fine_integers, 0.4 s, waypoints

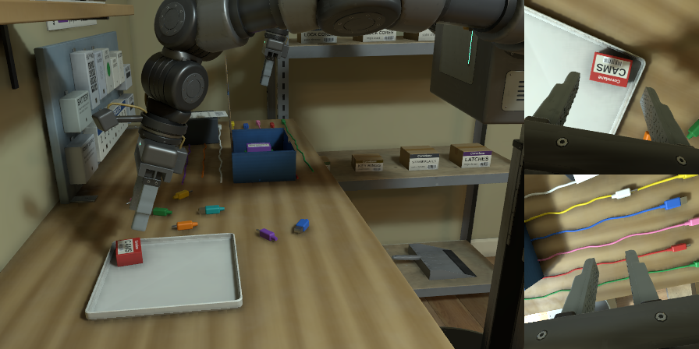R 560 -349 170, 25 4 -97, 12 -99 -1, 31. L 719 394 78, 32 12 -94, 34 -94 0, 67. Base. Camera 489 1053 371, 6 -94 -33, -100 -5 -2
55958,-34897,16975,-30876,-1807,-4037,3065,71943,39392,7818,-29878,-5184,-5298,6703,0,0,0

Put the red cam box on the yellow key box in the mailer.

55947,-34895,16974,-30875,-1806,-4041,3065,73783,40089,2702,-29878,-5187,-5301,6110,3,0,1
